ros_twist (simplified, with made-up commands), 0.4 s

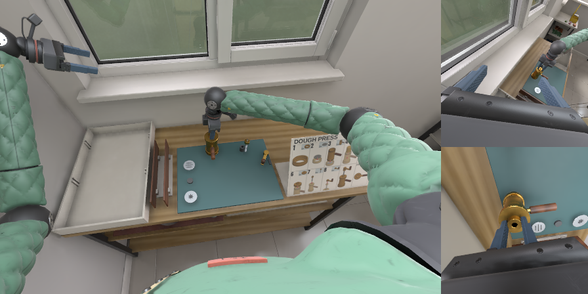R 730 -131 144, 1 11 -99, -100 7 0, 28. L 867 253 483, 28 -81 -51, -95 -31 -2, 110. Camera 138 -18 851, 58 -15 -80, -25 -97 0

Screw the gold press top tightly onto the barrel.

right_twist: {linear: {x: 0.001, y: 0.001, z: -0.003}, angular: {x: 0.00, y: 0.00, z: 0.01}}
right_gripper: {position: 0.043}
left_twist: {linear: {x: 0.001, y: 0.000, z: 0.000}, angular: {x: 0.00, y: 0.00, z: 0.00}}
left_gripper: {position: 0.110}
